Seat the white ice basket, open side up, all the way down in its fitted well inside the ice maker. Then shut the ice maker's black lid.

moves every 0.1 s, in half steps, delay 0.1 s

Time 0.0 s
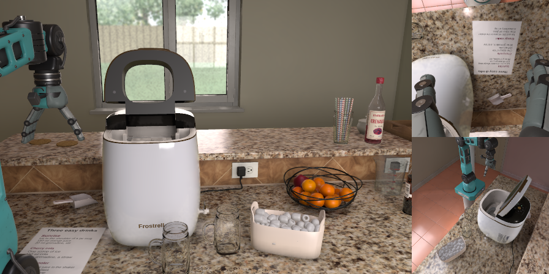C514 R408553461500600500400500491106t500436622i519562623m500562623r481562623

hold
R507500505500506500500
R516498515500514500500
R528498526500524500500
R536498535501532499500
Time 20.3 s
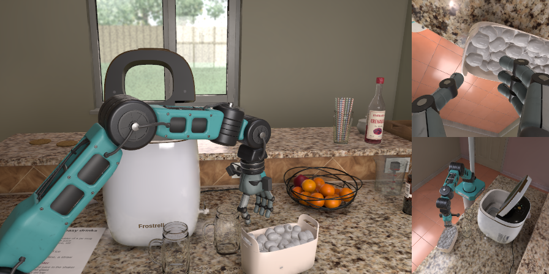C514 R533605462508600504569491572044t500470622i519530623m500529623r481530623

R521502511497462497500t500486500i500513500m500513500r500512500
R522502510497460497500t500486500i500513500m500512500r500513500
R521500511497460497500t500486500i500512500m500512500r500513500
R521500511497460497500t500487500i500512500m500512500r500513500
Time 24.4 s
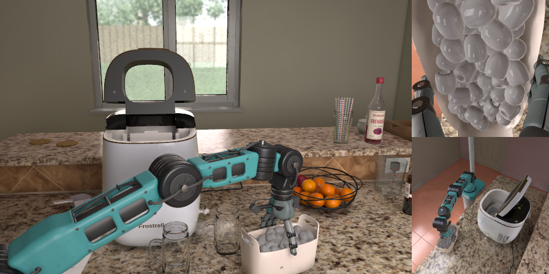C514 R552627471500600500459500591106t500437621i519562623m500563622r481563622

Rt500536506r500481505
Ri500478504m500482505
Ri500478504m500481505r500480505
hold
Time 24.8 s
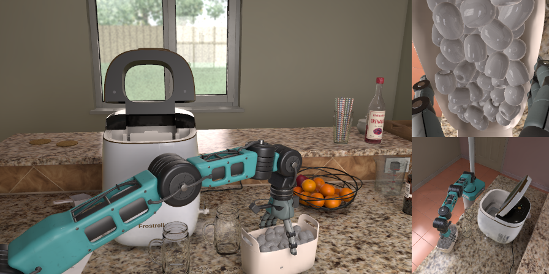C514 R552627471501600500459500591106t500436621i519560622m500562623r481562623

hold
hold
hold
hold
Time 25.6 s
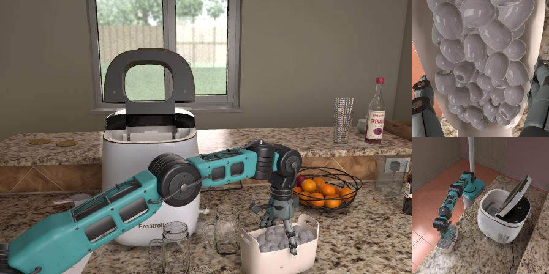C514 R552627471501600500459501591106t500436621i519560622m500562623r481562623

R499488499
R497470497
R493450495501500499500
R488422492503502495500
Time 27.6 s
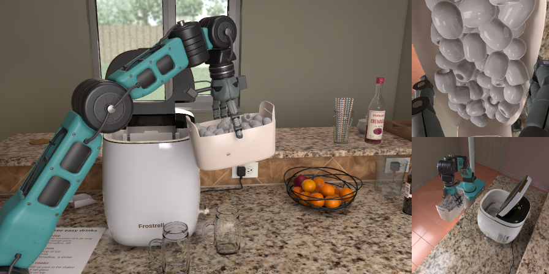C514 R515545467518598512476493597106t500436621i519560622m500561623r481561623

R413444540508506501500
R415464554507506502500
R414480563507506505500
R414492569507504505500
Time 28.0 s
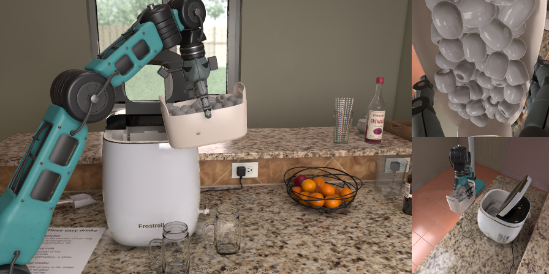C514 R494536478517597516482487597106t500436621i519560622m500561623r481561623

R418496570505504506500
R415496573505504506500
R419498572505504506500
R416498572507502505500
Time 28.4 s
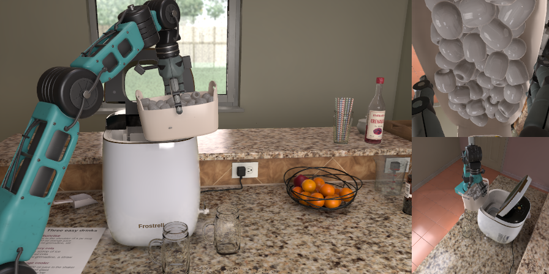C514 R479536491514597518485484597106t500436621i519560622m500561623r481561623

R419498572505502506500
R427496565505504506500
R440498553
R460496533503502503500
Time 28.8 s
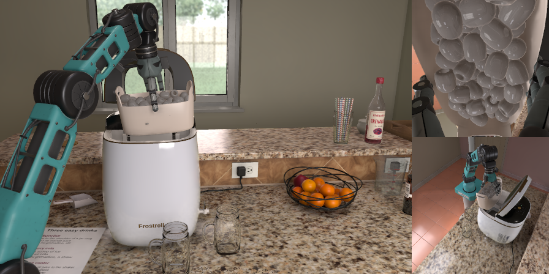C514 R463537505511597521488480597106t500436621i519560622m500561623r481561623

R475496520
R488494508
hold
hold
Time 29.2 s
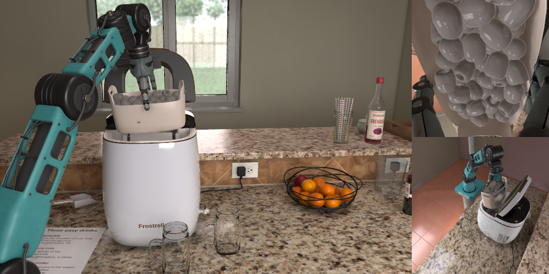C514 R458537510510597522489480597106t500436621i519560622m500561623r481561623

hold
hold
hold
hold
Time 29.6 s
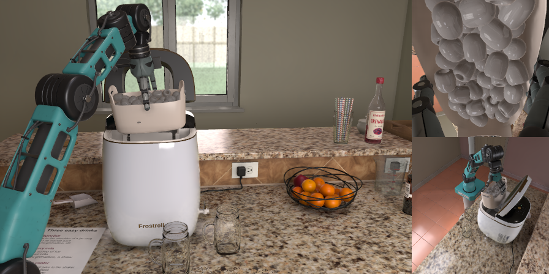C514 R458537510510597522489480597106t500436621i519560622m500561623r481561623

hold
hold
hold
hold
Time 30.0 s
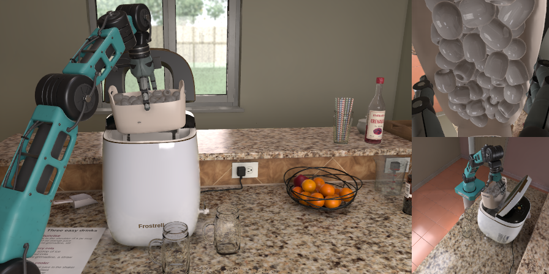C514 R458537509510597522489480597106t500436621i519560622m500561623r481561623

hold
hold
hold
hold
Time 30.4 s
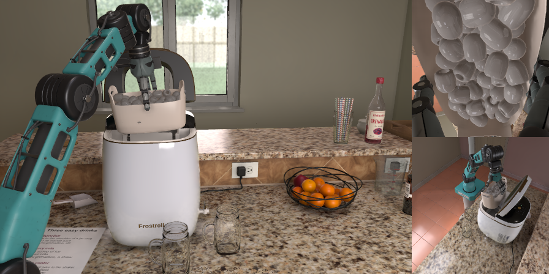C514 R458537509510597522489480597106t500436621i519560622m500561623r481561623

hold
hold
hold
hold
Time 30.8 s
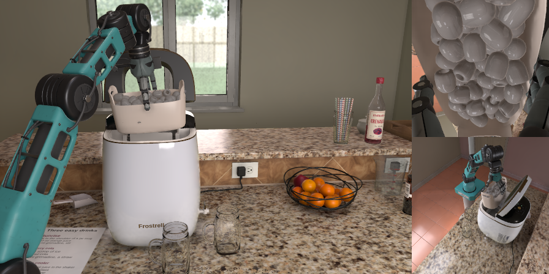C514 R458537509510597522489480597106t500436621i519560622m500561623r481561623

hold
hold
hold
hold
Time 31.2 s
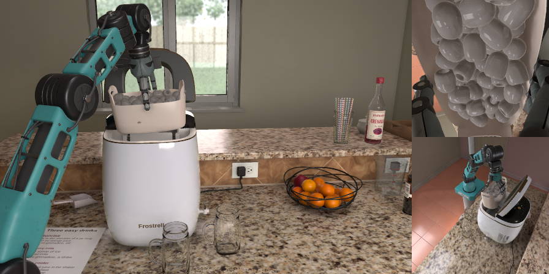C514 R458537510510597522489480597106t500436621i519560622m500561623r481561623

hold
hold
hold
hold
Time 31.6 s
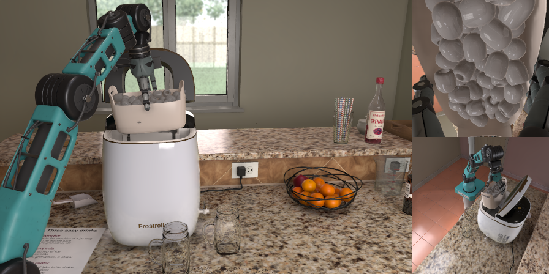C514 R458537509510597522489480597106t500436621i519560622m500561623r481561623

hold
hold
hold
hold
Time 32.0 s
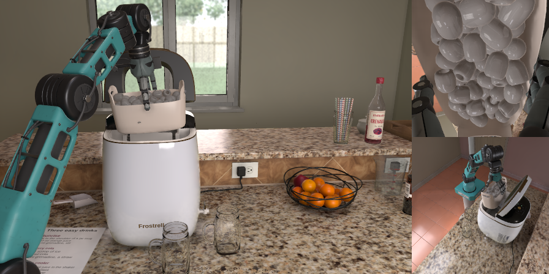C514 R458537509510597522489480597106t500436621i519560622m500561623r481561623

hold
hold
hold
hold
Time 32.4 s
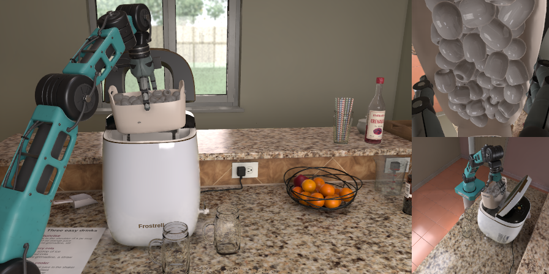C514 R458537509510597522489480597106t500436621i519560622m500561623r481561623

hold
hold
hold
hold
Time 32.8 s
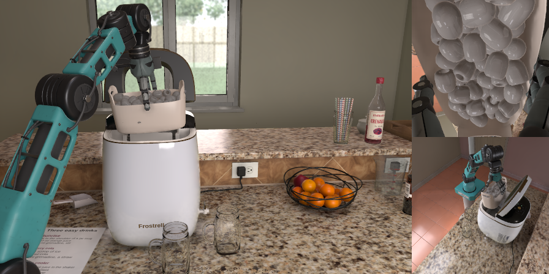C514 R458537509510597522489480597106t500436621i519560622m500561623r481561623

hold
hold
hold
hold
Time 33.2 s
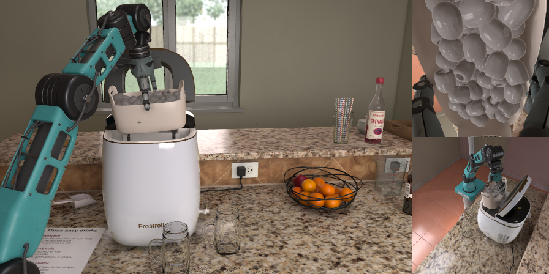C514 R458537509510597522489480597106t500436621i519560622m500561623r481561623

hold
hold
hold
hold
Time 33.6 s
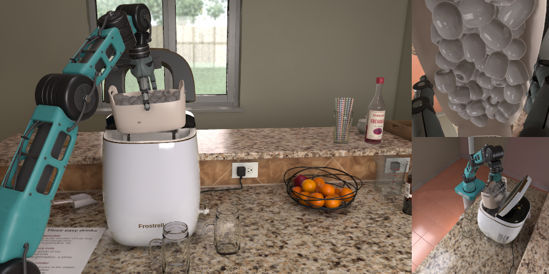C514 R458537509510597522489480597106t500436621i519560622m500561623r481561623

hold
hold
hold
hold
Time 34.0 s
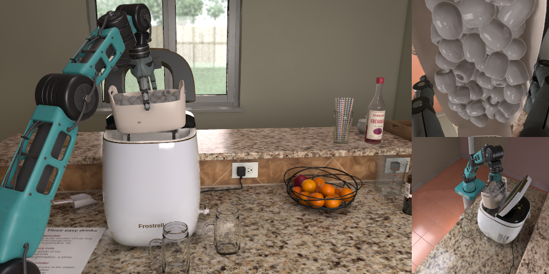C514 R458537509510597522489480597106t500436621i519560622m500561623r481561623

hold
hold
R499508501497500503500
R496522504493500504500
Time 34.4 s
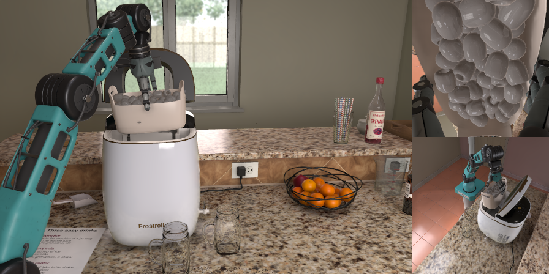C514 R458537509510597521489480597106t500436621i519560622m500561623r481561623

R494536508487498506500
R494542508485498508500
R497548511487500506500
R498546510490500504500
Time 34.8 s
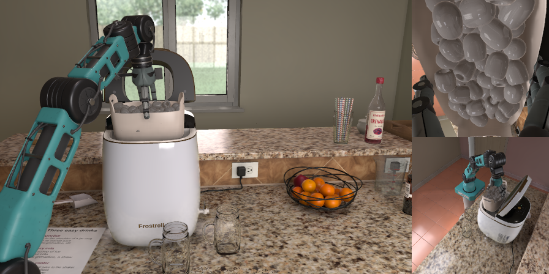C514 R457546511505599512489488599106t500436621i519560622m500561623r481561623

R501546510494500502500
R502546511
R501534507
R500522503500500500500
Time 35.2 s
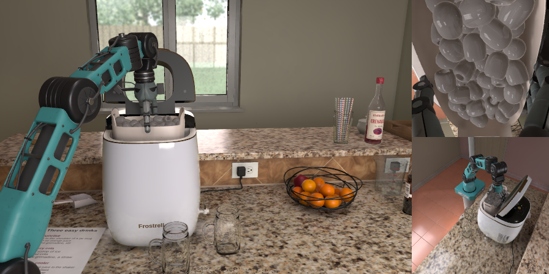C514 R457557514504600508489492599106t500436621i519560622m500561623r481561623

R500516497
R500518497
R500518497
R500518497
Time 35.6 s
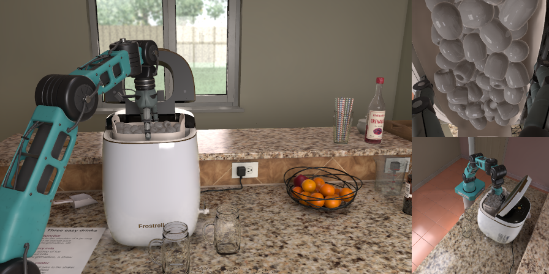C514 R457561514504600508489492599106t500436621i519560622m500561623r481561623

R501514492
R501508486
R501506489496498501500
R500508494493498504500
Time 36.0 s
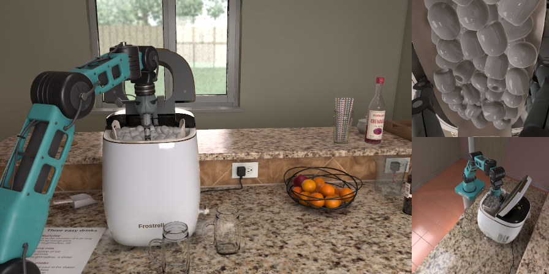C514 R457564512504600509489492599106t500436621i519560622m500562623r481561623

R503512497488500505500
R500512497488500505500
R500512500493500504500
R499506501497500503500
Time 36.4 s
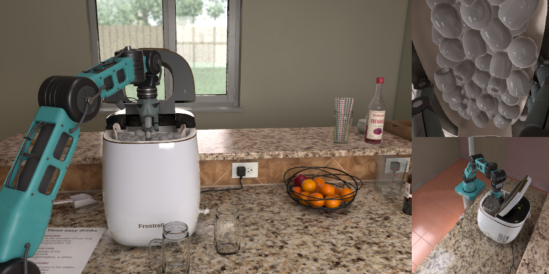C514 R458568512501600501488499599106t500437622i519561622m500562623r481562623

hold
hold
hold
hold
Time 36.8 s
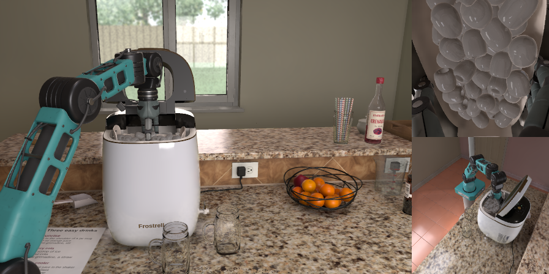C514 R457569513500600500488500599106t500436621i519560622m500562623r481561623

hold
hold
hold
R500502500
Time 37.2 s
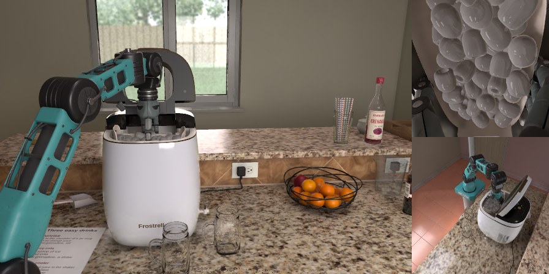C514 R457569513500600500488500599106t500436621i519560622m500562623r481561623

R500512500
R500522500
R499528499
R499528501
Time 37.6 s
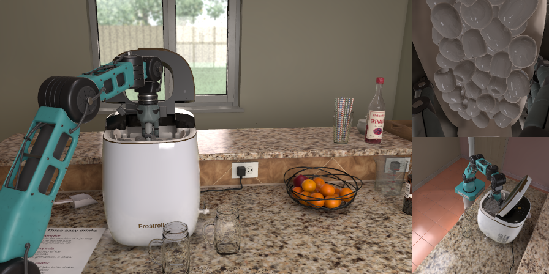C514 R458573513500600500488500599106t500436621i519560622m500562623r481561623

R500528500
R500522500
R500516500
R499510501
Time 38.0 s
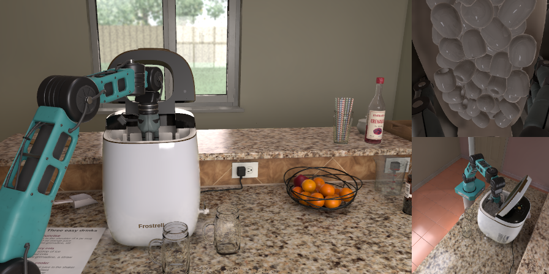C514 R457580513500600500488500599106t500436621i519560622m500562623r481561623

R500506500
R500502500
hold
hold
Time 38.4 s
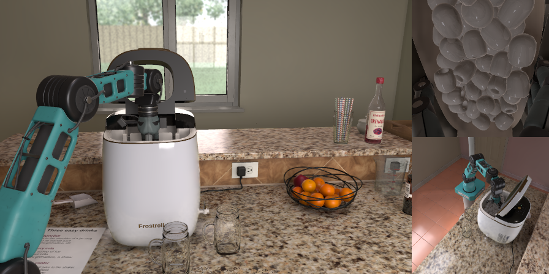C514 R457581513500600500488500599106t500436621i519560622m500562623r481562623

hold
hold
hold
hold
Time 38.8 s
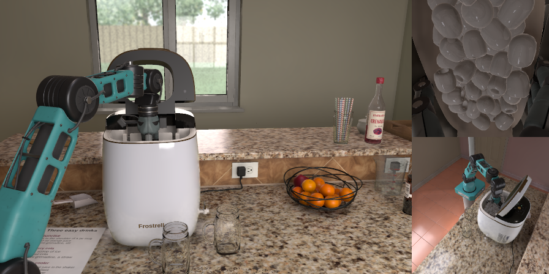C514 R457581513500600500488500599106t500436621i519560622m500562623r481562623

hold
R501502499499500501500t500528506i500483504m500486504r500485504
R501498499497500503500t500509503i500494502m500495502r500495502
R500494500493500504500t500499500i500501500m500501500r500500501
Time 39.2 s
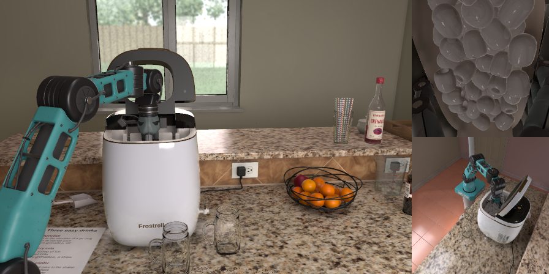C514 R457581513500600499488501599106t500436621i519561622m500562623r481562623

R501490499491500505500r500501500
R501486499487500506500t500499500i500501500
R503484497484502506500m500501500r500500501
R502488496488502505500t500497499i500501500r500501500
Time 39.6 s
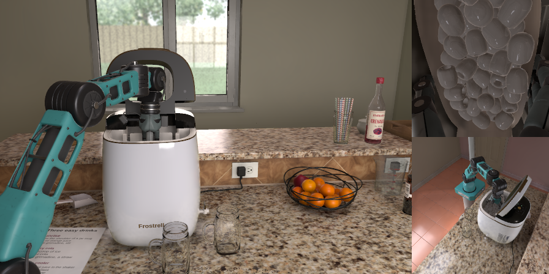C514 R458579513496600491488508599106t500436622i519563621m500564622r481564622

R502488496497500503500t500496498
R499478499504500499500r500499500
R499464501512500495500t500493496i500499501
R497454500516498494500t500493496
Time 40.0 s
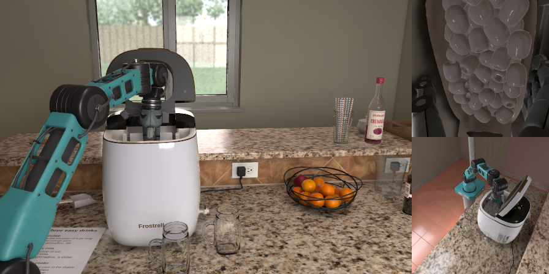C514 R458576513496599491489509599106t500437622i519564621m500565622r481565622

R497452500517498493500t500500499i500494502m500498501r500498501
R499460501519500491500t500505500i500493501m500495501r500495501
R499470501520502490500
R499474501526502487500t500505501m500495500r500495500
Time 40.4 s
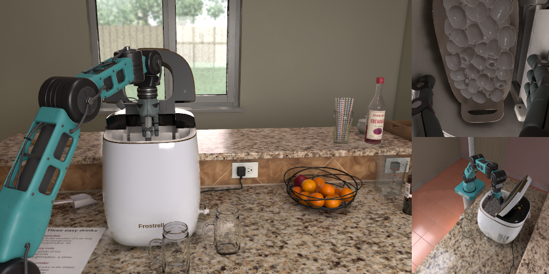C514 R457567513501600504488496599106t500438621i519558623m500561623r481561623

R498474504531502486500t500506502i500497501m500498501r500498501
R497486511533502486500t500517504i500491502m500492502r500492502
R497506518532504488500t500501500i500501500m500499500r500499500
R496518520526504490500t500505502i500497501m500497501r500497501
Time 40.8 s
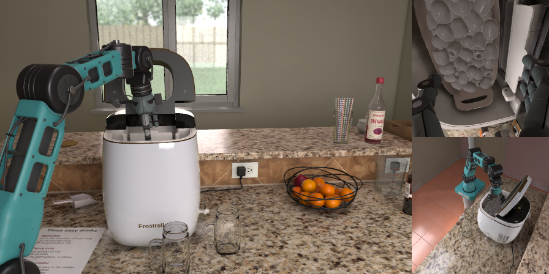C514 R457563515511596525489476596093t500447624i519552624m500556625r481556625

R496522520520502493500t500493498i500505499m500502499r500502499
R496522520514502495500m500502499r500502499
R498518515509500498500t500497498i500501499
R500514506500500500500t500502498i500496499m500498499r500498499
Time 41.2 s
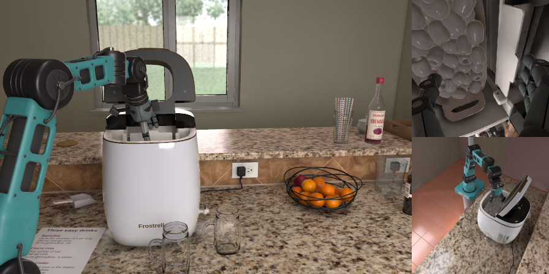C514 R457567519516591537489464593098t500444623i519556624m500556624r481556624

R502508493493498504500t500505499m500494499r500494499
R502498485484498506500i500496500m500491500r500491500
R505494479477498507500t500503500m500496500r500496500
R504500480471496510500t500502500i500500501m500496500r500496500
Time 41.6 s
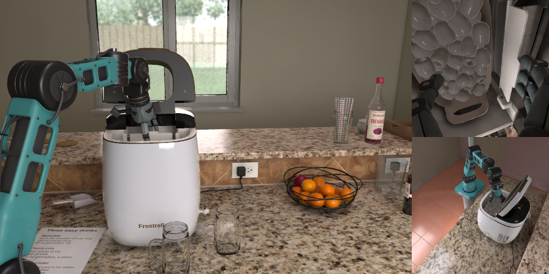C514 R457568518513594531489470595088t500448622i519551623m500550623r481550623

R504508480470496511500t500502500i500501500m500497500r500497500
R505516485472498511500t500502500
R503520489475500511500t500501500m500499500r500499500
R502522493480500510500t500504501i500497501m500498501r500498501
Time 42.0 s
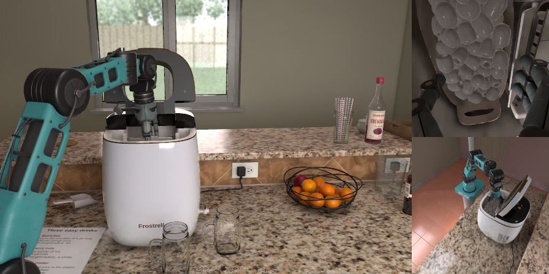C514 R458571513504599509489491599083t500450622i519552623m500548623r481547623

R502518496485498508500t500504501
R500512497490498504500t500506500i500496500m500497500r500496500
R500510497494500502500t500505500i500496500m500496500
R499508499496500501500t500505500m500496500r500496500
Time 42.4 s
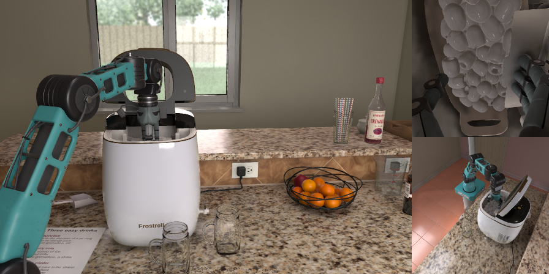C514 R458574512501600501488499599076t500455622i519548624m500545624r481544624

R500508500t500506500i500495500m500496500
R500506500499500501500t500496500i500499500m500503500r500503500
Rt500495499
Ri500499500m500505499r500505499
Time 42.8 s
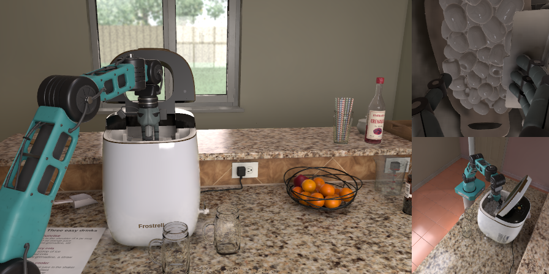C514 R458574512500600501489499599072t500456623i519548623m500543624r481543624

Ri500498500
R499502501m500505500r500504500
R500488500504500499500i500497500m500504500r500503500
R500470500510500496500
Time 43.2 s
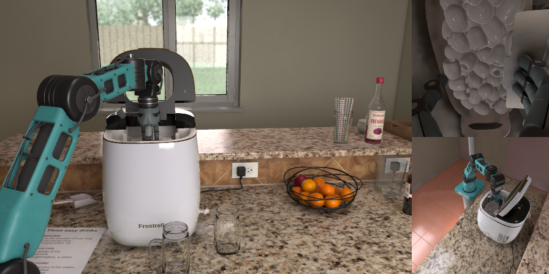C514 R458574512500600501489499599080t500452622i519548623m500547623r481548623

R500438503519502491500i500499500m500499500r500499500
R499418508526504487500
R496402514533504486500i500501500m500498500
R496406522536506487500r500499500
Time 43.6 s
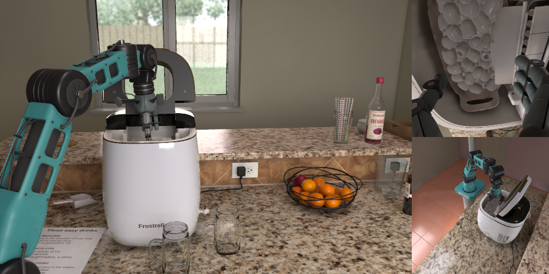C514 R458561513507598516490484598081t500452622i519546623m500548623r481548623

R496408528538508488500
R494410532538508488500
R495412534536508489500
R495410534537508491500
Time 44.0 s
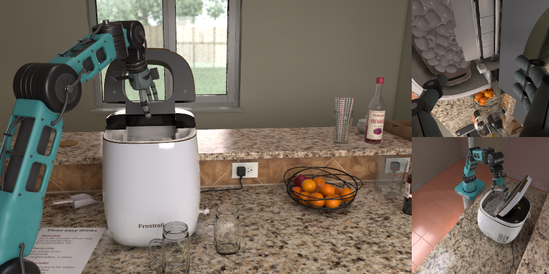C514 R456541520517590541492460591080t500452622i519547623m500547623r481547623

R495414534539506492500
R494412532539506492500
R495412534539506492500
R495414537537504494500
